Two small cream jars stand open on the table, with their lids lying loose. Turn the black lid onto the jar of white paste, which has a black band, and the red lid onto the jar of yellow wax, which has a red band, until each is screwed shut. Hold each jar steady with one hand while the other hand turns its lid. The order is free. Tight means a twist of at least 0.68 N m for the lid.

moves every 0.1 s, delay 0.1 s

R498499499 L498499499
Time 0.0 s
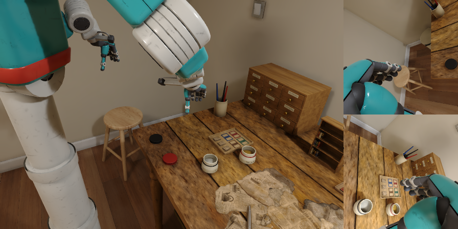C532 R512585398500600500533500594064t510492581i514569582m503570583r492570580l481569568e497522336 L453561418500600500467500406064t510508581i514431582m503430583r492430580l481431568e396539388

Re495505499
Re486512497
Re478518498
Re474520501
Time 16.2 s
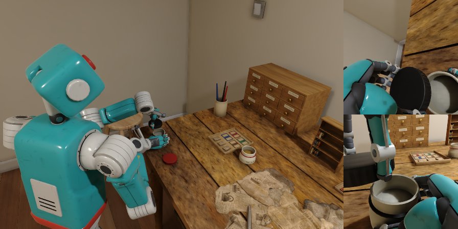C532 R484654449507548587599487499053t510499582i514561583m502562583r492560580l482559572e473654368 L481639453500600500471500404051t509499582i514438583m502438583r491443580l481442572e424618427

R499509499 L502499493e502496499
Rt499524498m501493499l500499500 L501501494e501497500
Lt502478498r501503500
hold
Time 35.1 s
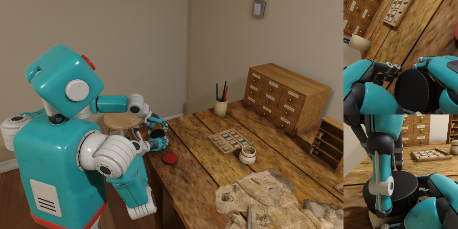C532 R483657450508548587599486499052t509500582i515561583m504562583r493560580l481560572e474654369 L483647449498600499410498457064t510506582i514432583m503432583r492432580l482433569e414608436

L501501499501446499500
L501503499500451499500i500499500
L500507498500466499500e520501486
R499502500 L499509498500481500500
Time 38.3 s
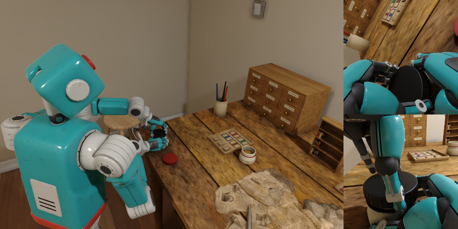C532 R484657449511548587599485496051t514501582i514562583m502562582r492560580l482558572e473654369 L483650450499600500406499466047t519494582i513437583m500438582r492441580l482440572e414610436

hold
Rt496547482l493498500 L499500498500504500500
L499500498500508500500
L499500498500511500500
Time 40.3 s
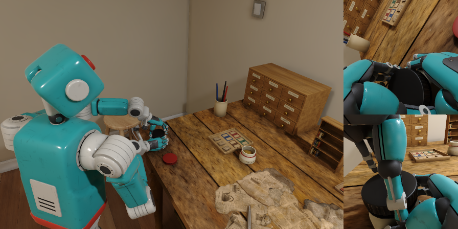C532 R484656449509548587599486497052t506501582i518562583m506563583r494562580l480558572e473654369 L483650449500600500406500466063t518505582i514433583m501431583r493433581l482436570e414610436

Rt500525498r499493501 L499494499t494502499i500497499m501499500r499497500l499495498
Ri498485500l499499500 L499483499t498499500
Rt500525498m499490500 L499470502i500497499
Rt500525498r500495500 L499461507t500499501
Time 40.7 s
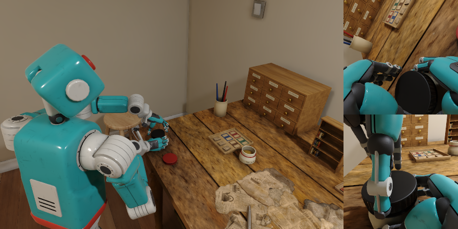C532 R484656449509548587599486498053t508500582i516561583m505563583r493562580l481558572e473654369 L484645449499600500406500466064t510509581i514432583m502431583r492430581l481432568e414609436

R500496499l499499500 L500463513
R500487499t500525497m499491499 L501474520e512480496
R508481494t503525498i498487500r500495500l501501500 L501485519
R520483484500501500500 L500493509
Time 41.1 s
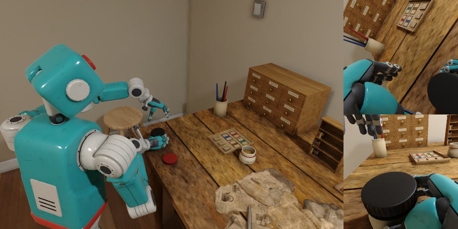C532 R484653449509549587599486498052t506499582i516560583m504562583r493561580l480557572e473654369 L484632457499600500406499466064t510508581i514431582m502430583r492430581l481431568e416600436

R531489475500503500500t505526498m500492500 L499498500500500500500
R538495470501504500500e525493473
R541498468501504500500e527489469
R542500468500504501500e524486469
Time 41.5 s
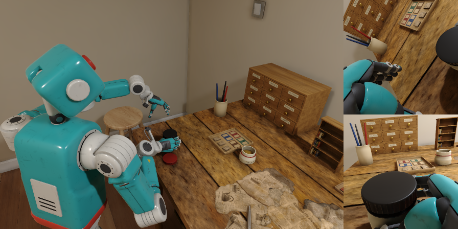C532 R499650438512548587599486494053t510499582i515561583m504562583r492560580l481558572e481652361 L485631458499600500406499466064t510508581i514431582m502430583r492430581l481431568e417599435

R541500468500505501500e520484470 L498500499
R541499468500505500500e518482471
R541499468500505500500t503526498e516480472
R541500468500505500500e513480474
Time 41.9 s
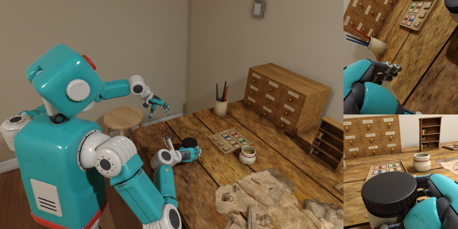C532 R517650425518548586598487487053t510499582i515561583m504562583r492560580l481558572e490645346 L485631458499600500406499466064t510508581i514431582m502430583r492430581l481431568e417599435

R536504472500504500500e507484479
R529511478e501491487
R518516485500502500500e497498494
R507516493500501500500
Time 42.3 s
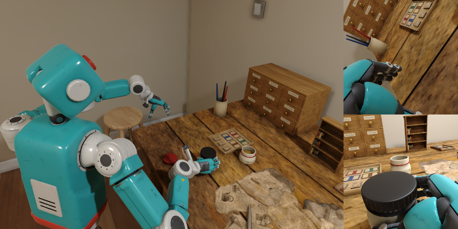C532 R532653414521548585598488483053t511499582i515561583m504562583r492560580l481558572e493638336 L485631458499600500406499466064t510508581i514431582m502430583r492430581l481431568e417599435

R500512498
hold
hold
hold
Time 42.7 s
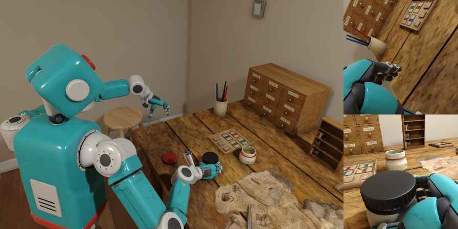C532 R533657413522548585598487482053t513499582i515561583m504562583r493560580l484559572e492639336 L485631458499600500406499466064t510508581i514431582m502430583r492430581l481431568e417599435

Rt499526498i498485500r501495500l496499501
hold
Re490510505
Re480519509
Re476520511
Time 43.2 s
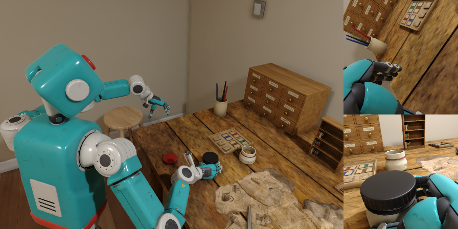C532 R533657413522548585598487482053t513499582i515561583m504562583r493560580l484558572e490641336 L485631458499600500406499466064t510508581i514431582m502430583r492430581l481431568e418599435

Re477518513
Rt498526498m500493499e477517515
Re480514516
hold
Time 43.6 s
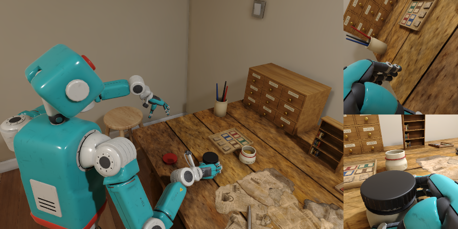C532 R533657413522548585598487482053t513499582i515561583m504562583r493560580l484558572e480648341 L485631458499600500406499466064t510508581i514431582m502430583r492430581l481431568e418599435

hold
hold
R499499499500500500500t497526497i499486499l495499500
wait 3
R499499499
